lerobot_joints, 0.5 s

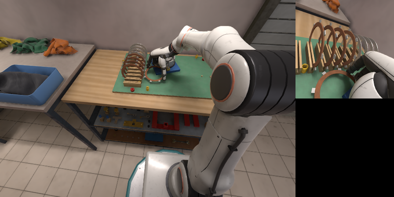R joints -4 12 99 25 56 -79, 634 168 818, -3 8 -100, 68 74 4, 92, tips 22 -9 177, 21 144 178, 9 64 89, -15 60 80, -31 60 72. Torso joints 253. Base. Head 5 52. Camera 17 164 1313, 62 6 -78, 9 -100 0
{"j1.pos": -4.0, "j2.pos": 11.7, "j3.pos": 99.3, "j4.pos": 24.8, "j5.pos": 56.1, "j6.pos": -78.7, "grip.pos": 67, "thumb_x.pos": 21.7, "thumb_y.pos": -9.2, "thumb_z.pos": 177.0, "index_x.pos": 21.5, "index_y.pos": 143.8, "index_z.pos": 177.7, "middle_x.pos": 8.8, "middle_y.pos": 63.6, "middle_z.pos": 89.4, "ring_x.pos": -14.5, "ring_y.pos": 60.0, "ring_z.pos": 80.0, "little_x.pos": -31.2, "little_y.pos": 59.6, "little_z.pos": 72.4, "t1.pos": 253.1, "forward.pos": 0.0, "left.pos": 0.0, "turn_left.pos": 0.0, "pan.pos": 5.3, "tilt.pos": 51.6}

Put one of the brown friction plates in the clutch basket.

{"j1.pos": -2.8, "j2.pos": 10.7, "j3.pos": 100.4, "j4.pos": 25.1, "j5.pos": 56.7, "j6.pos": -80.3, "grip.pos": 56, "thumb_x.pos": 22.2, "thumb_y.pos": 5.8, "thumb_z.pos": 179.7, "index_x.pos": 21.5, "index_y.pos": 130.2, "index_z.pos": 180.9, "middle_x.pos": 8.8, "middle_y.pos": 63.1, "middle_z.pos": 89.7, "ring_x.pos": -14.8, "ring_y.pos": 60.3, "ring_z.pos": 79.6, "little_x.pos": -30.6, "little_y.pos": 59.6, "little_z.pos": 72.5, "t1.pos": 253.1, "forward.pos": 0.0, "left.pos": -0.1, "turn_left.pos": 0.0, "pan.pos": 5.3, "tilt.pos": 51.6}
